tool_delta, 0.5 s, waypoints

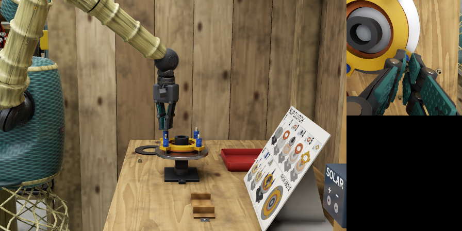R -24 337 1579, 0 100 0, -91 0 42, 8. Base. Camera 512, 0 19 98, 100 -1 0

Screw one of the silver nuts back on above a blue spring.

R499500500500500478517 B500500500
